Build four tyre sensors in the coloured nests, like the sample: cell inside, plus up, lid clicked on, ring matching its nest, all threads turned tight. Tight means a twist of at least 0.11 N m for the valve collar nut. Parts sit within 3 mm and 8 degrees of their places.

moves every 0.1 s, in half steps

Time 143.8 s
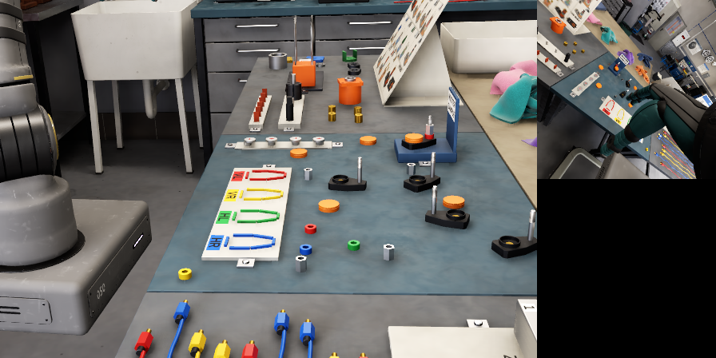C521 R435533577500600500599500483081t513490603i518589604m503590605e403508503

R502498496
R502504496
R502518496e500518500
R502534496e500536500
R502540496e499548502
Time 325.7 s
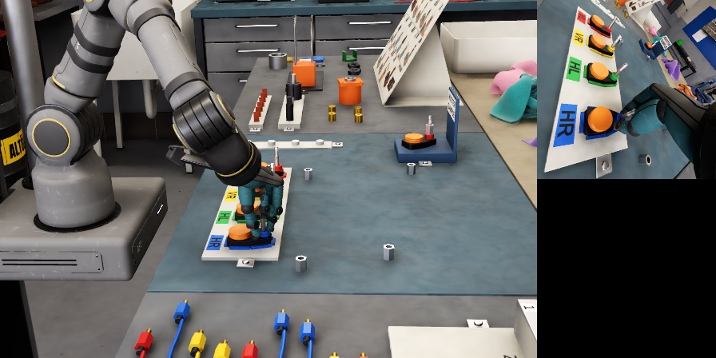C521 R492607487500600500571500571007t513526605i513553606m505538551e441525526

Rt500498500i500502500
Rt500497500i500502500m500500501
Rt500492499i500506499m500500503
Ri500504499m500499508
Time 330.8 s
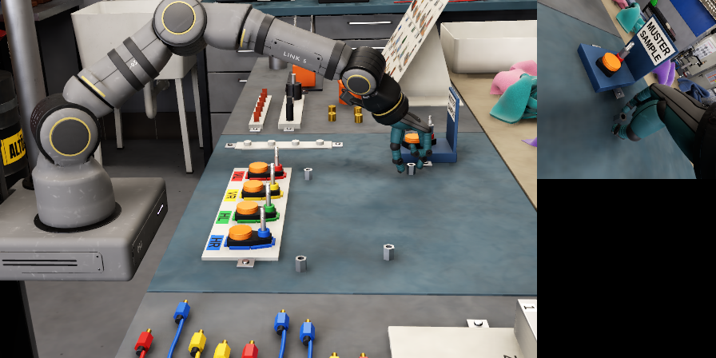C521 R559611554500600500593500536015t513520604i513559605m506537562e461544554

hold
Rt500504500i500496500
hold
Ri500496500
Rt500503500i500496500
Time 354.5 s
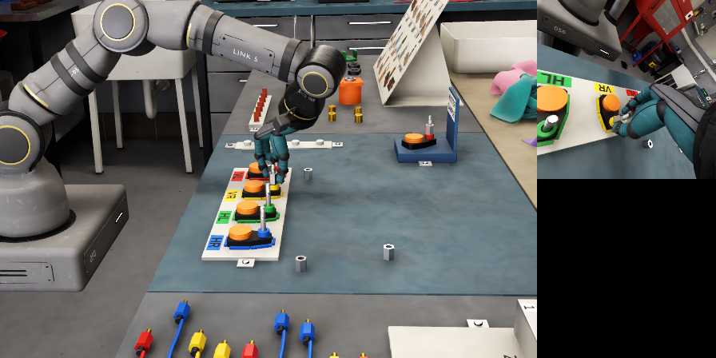C521 R496604532500600500434500575010t513524605i513556605m506537563e442540533

Rt500506500i500495500
Rt500506500i500495500
Rt500506500i500495500
Rt500501499i501495500
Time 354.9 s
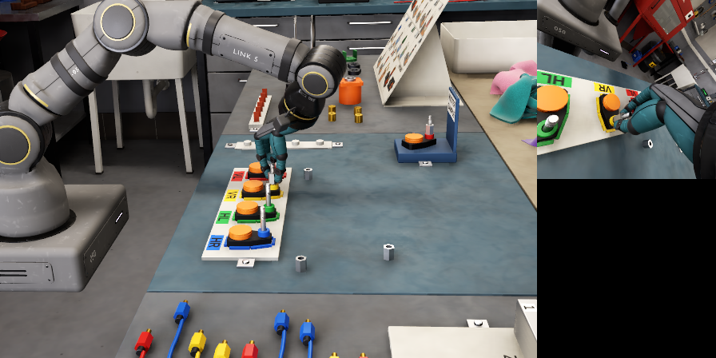C521 R496604532500600500434500575004t512528606i513551606m506537563e442540533

Rt501507497i501495498m500500499
Rt501513495i502489496m500500497
Rt502519493i503485493
Rm500500497
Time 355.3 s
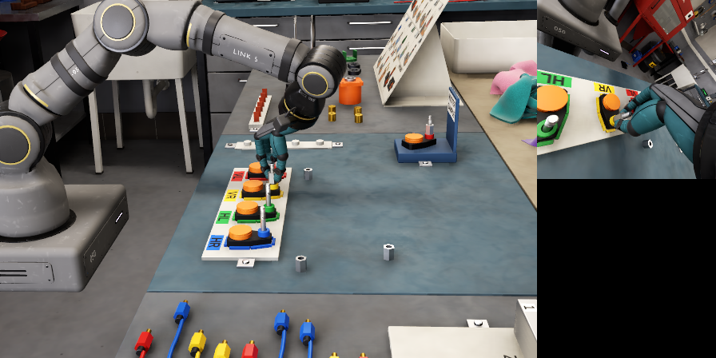C521 R496604532500600500434500575002t513529604i514550605m506537560e442540533

R500500500500510500500t502517494i502485494m500500497
R500502500500530500500
R500504500500558500500m500500497
R500502500500588500500
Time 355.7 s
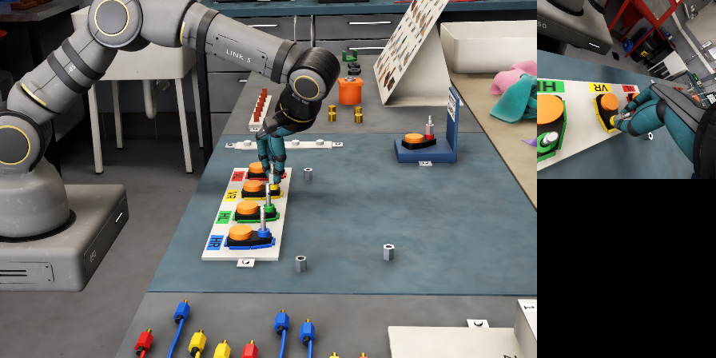C521 R496604532500600500452500588002t512529604i513550605m506537557e440538532

R500502500500610500500e443448503
R501502498500624500500m500500498
R501502498500630500500
R501500498501632498500
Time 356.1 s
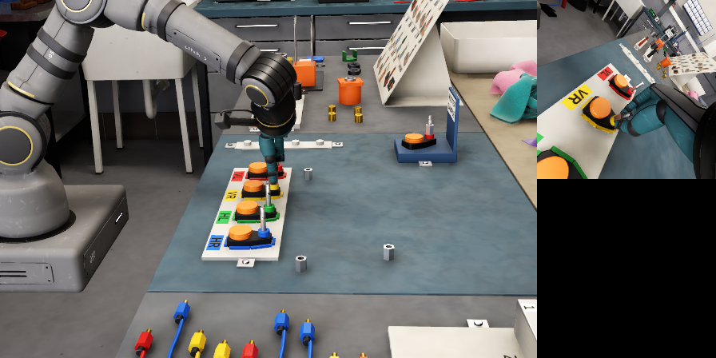C521 R496605532500600499522501598002t512529604i513550605m506537555e429529533

R501500498501632498500m500501498
R501500498501632498500
R501502498502628501500
R499502497500620500500
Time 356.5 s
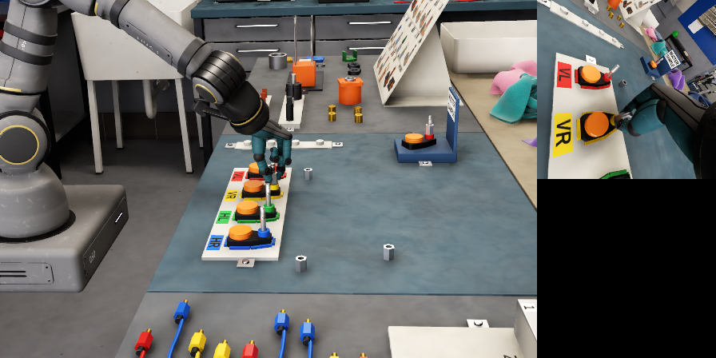C521 R496605531499600500584501554003t512529604i513550605m506538553e412520532

R501502498500604500500
R501500498499584497500
R503500499499566497500
R502500501499554497500
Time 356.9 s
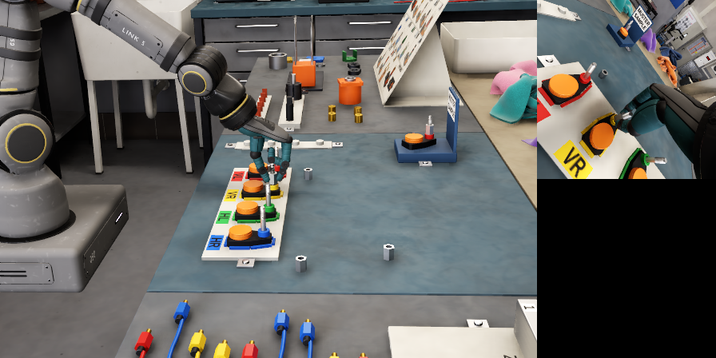C521 R496605531499600500600501507002t512529604i513550605m506538553e403518531

R502500501498550499500
R502500501498550499500
R503502499499558502500e505502536
R504502497497576501500t505516494
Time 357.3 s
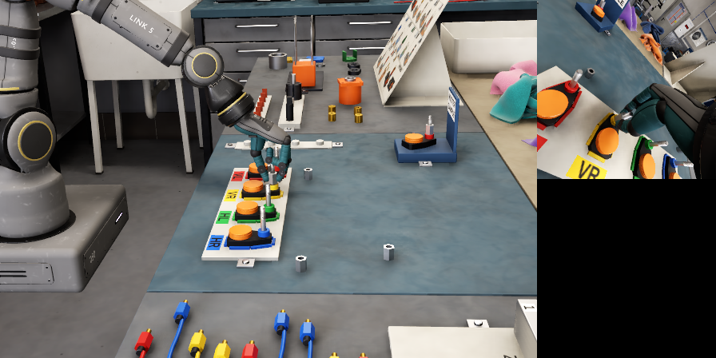C521 R496605532499600501597501475002t511529604i513550605m506538553e402518533

R504500497497596501500
R502498496496614498500
R501498498496626498500
R501500498496632500500
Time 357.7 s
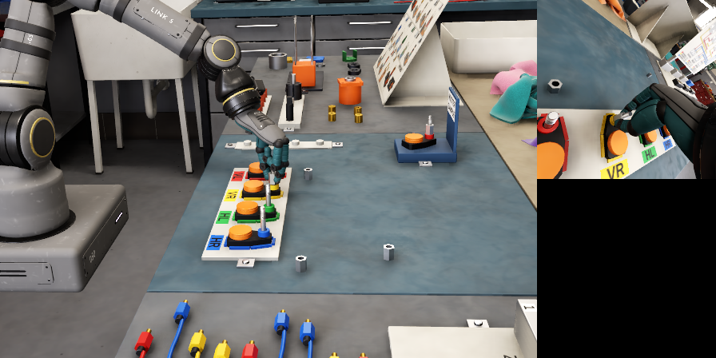C521 R496605531500600501560501420003t513529604i513550605m506538553e406522550

R502500501497632501500
R502502501497630501500
R499502502499618502500
R499502502498598504500
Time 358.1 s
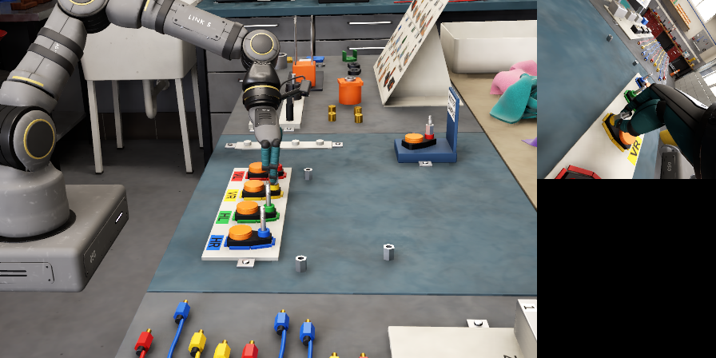C521 R496605531502600500490500400002t513529604i513550605m506538553e419534565

R500502500500568504500
R500502500501538503500
hold
R500500500499504502500
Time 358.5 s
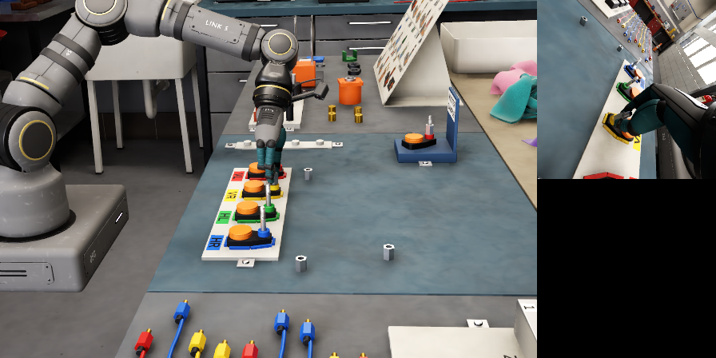C521 R496605531501600500467501405002t514529604i513550605m506538553e425540566

hold
hold
R501498498t501513496i502488496
R501496498t501505499i501495499
R501496498500498500500t500499500i500501500
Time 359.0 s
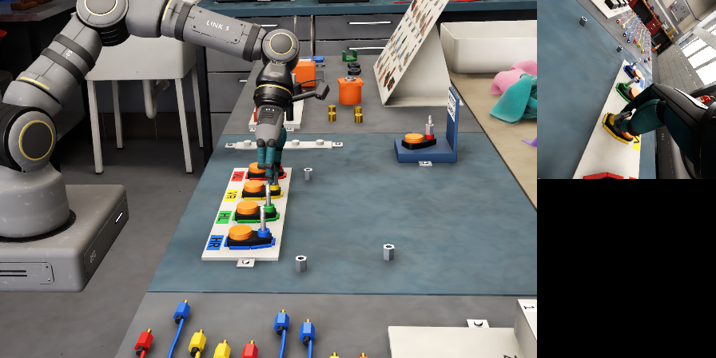C521 R496604531500600500468500405003t514529604i513551605m506538553e426540566

R499496497500494500500t500499500
R499498497500476500500t500498500i500501500
R501498498500454500500i500502500
R501498498500424500500t500495500i500505500m500500501
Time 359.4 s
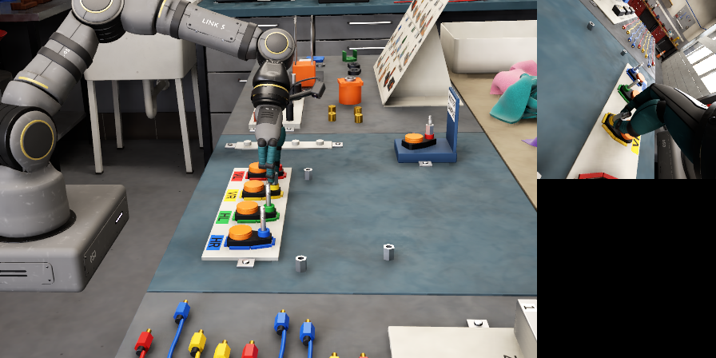C521 R496604531500600500479500402007t514526605i513553606m506538553e423538566

R501498498500398500500t500495500i500505500m500498503
R501498498500382500500m500497505
R501500498500372500500t499498500m500499506
R500500500500370500500m499500505
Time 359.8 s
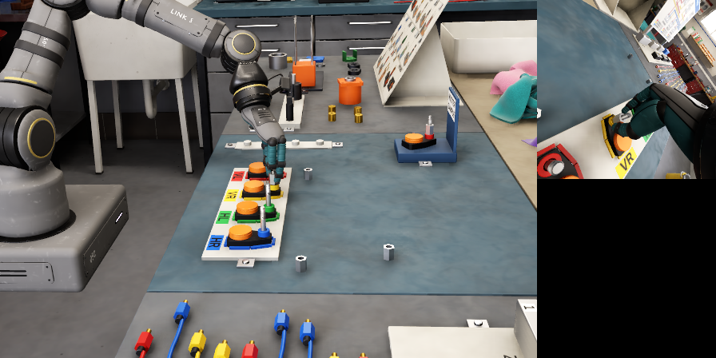C521 R496604531500600500542500409012t513522605i513557606m506536558e410526558

R500502500500370500500m499501504
R501502503502380501500
R502502501502392501500
R503498499501410498500m500500501
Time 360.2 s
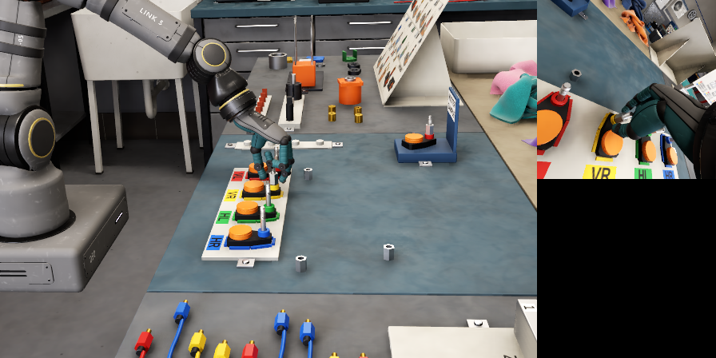C521 R496605532499600500592501461013t513521605i513558606m505536561e403518538

R502496496501428498500
R502496496501442498500
R502498496500450500500
R501498498500448500500
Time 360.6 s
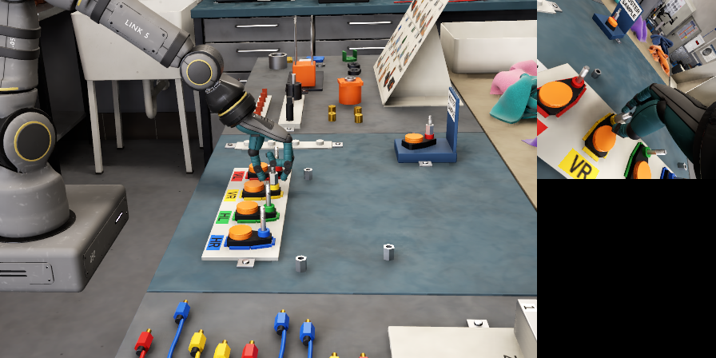C521 R496604531499600500600501499013t513521605i513558606m505536562e403518532

R501498498500444500500
R502500501500428500500
R504498502501410498500
R504498502501390498500
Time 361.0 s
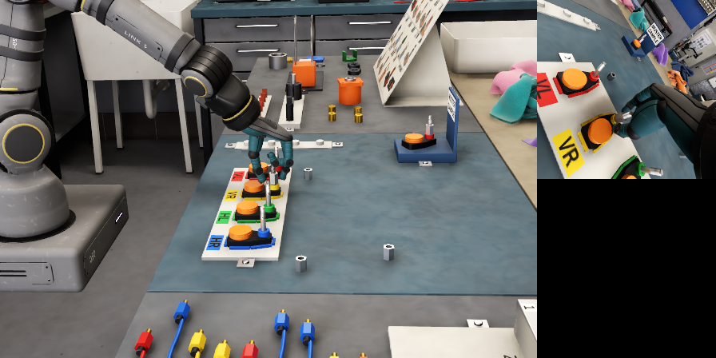C521 R496604531499600499593502537013t513521605i513558606m505536562e407518532

R504498502504378497500
R502498501503370499500e601540511
R500500500502368501500
R500500500502366501500
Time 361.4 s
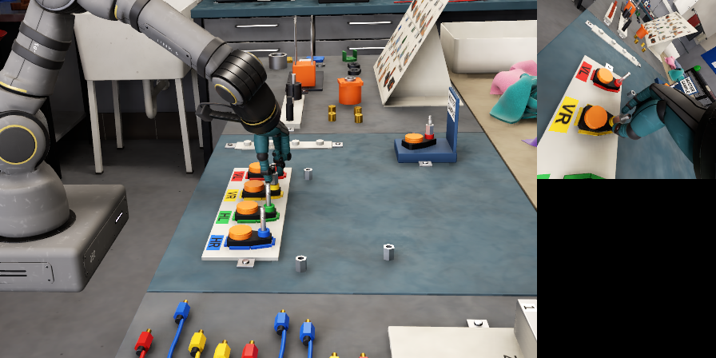C521 R496604532500600499543501590013t513521605i513558606m505536562e422524534

R498502499502368501500
R496502498502370501500
R496502498499376502500
R498500499499394502500e556556505
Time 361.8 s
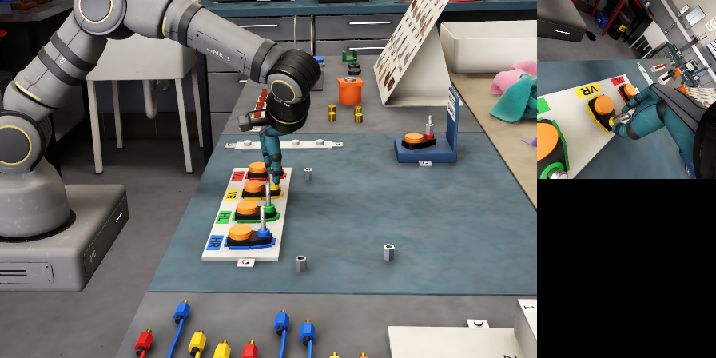C521 R496604532501600500468500595013t513521605i513558606m505536562e437534532

R498500499499416502500
R500500500500448500500
hold
hold
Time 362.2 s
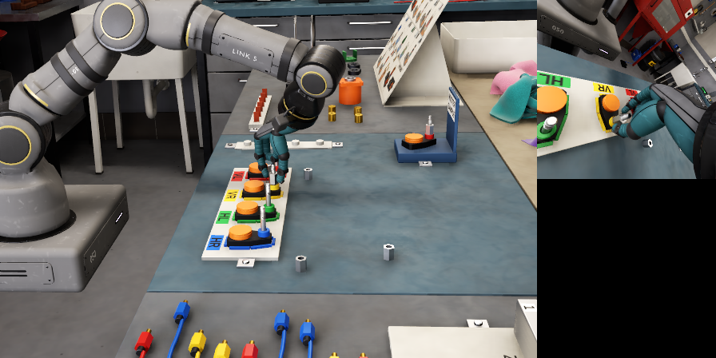C521 R496604532501600500435501576013t513521605i513558606m505536562e442540533

hold
hold
R499500497t500506500i500494500
hold
Ri500494500
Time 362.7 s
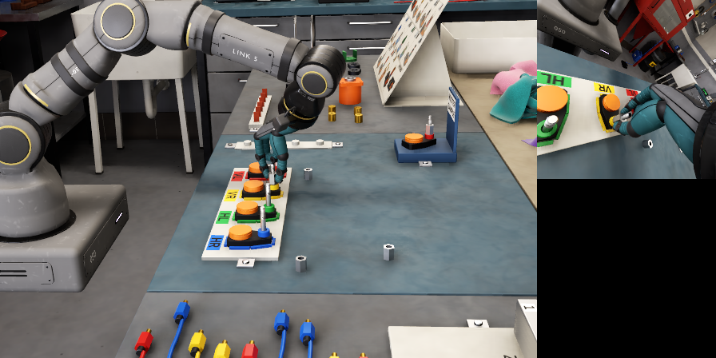C521 R496604532501600500434501575006t513526605i513553606m505536562e442540533

Rt500505500i500494500
Rt500501500i500494500
Rt500502499i500497499
Rt500508497i501493497
